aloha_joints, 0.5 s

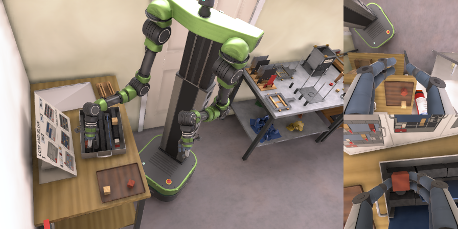R joints 10 8 92 31 -73 115, 583 -272 89, 12 -11 -99, -66 -75 1, 30, tips 0 -24 145, 12 24 147, -12 23 146. L joints -14 -21 140 -36 -97 -128, 340 222 201, 0 0 -100, 64 77 0, 21, tips 0 20 146, 12 -18 146, -12 -19 147. Torso joints 753. Base. Camera 1166 472 1484, -60 -27 -76, -56 81 16
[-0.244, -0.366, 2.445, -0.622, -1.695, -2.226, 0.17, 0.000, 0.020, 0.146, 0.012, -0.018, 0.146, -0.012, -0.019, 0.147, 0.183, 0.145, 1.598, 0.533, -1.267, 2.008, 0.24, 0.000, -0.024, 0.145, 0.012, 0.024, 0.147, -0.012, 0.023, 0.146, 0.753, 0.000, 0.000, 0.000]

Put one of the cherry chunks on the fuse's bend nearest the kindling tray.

[-0.244, -0.366, 2.444, -0.622, -1.695, -2.226, 0.16, 0.000, 0.020, 0.146, 0.012, -0.019, 0.146, -0.012, -0.019, 0.147, 0.183, 0.148, 1.553, 0.538, -1.236, 1.990, 0.12, 0.000, -0.013, 0.142, 0.012, 0.015, 0.144, -0.012, 0.015, 0.144, 0.753, 0.000, 0.000, 0.000]
